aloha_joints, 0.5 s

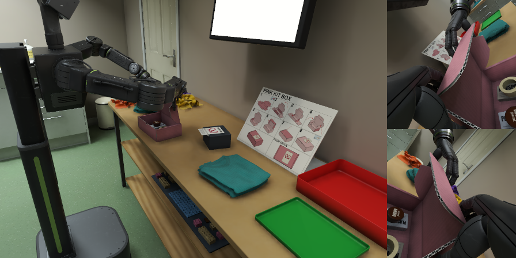R joints 76 48 -87 98 105 -31 -31, 548 -74 938, 13 30 -95, 38 86 32, 68, tips 12 -2 104, 18 79 105, 4 79 106, -10 80 103, -23 80 90. L joints 103 51 -124 107 115 -10 -26, 536 104 939, 17 -28 -94, -50 80 -33, 68, tips 12 2 104, 17 -79 105, 3 -79 105, -10 -79 102, -22 -77 91. Torso joints 703. Base. Camera -45 -1290 1379, 46 79 -40, 86 -51 0
[1.802, 0.883, -2.158, 1.861, 2.003, -0.173, -0.445, 0.85, 0.012, 0.002, 0.104, 0.017, -0.079, 0.105, 0.003, -0.079, 0.105, -0.010, -0.079, 0.102, -0.022, -0.077, 0.091, 1.334, 0.842, -1.523, 1.718, 1.832, -0.549, -0.535, 0.85, 0.012, -0.002, 0.104, 0.018, 0.079, 0.105, 0.004, 0.079, 0.106, -0.010, 0.080, 0.103, -0.023, 0.080, 0.090, 0.703, 0.000, 0.000, 0.000]

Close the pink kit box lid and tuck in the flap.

[1.091, 1.006, -1.465, 1.846, 2.343, -0.437, -1.231, 0.82, 0.012, -0.001, 0.105, 0.017, -0.079, 0.105, 0.003, -0.079, 0.105, -0.010, -0.080, 0.102, -0.023, -0.080, 0.090, 0.963, 0.859, -1.241, 1.697, 2.227, -0.680, -1.214, 0.81, 0.013, 0.001, 0.105, 0.018, 0.079, 0.105, 0.004, 0.079, 0.106, -0.011, 0.080, 0.102, -0.023, 0.080, 0.089, 0.703, 0.000, 0.000, 0.000]
